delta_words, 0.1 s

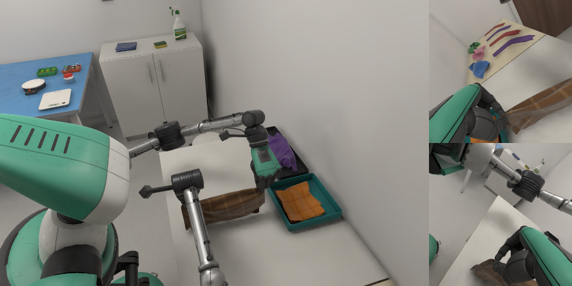R -124 660 537, 0 100 -1, -21 1 98, 0, tips 15 40 123, 17 54 124, 6 45 63, -10 43 56, -22 42 51. L 109 662 590, 0 100 0, -28 0 96, 0, tips 16 -42 123, 16 -56 125, 7 -45 63, -10 -43 56, -22 -41 51. Base. Camera 802, -3 63 78, 100 5 0

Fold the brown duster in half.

R right 0 open 1t504524489i504477489m500499501r500500500l500500500 L right 0 open 1t502479490i505525488m500500500r500500500l501500500 B500500500
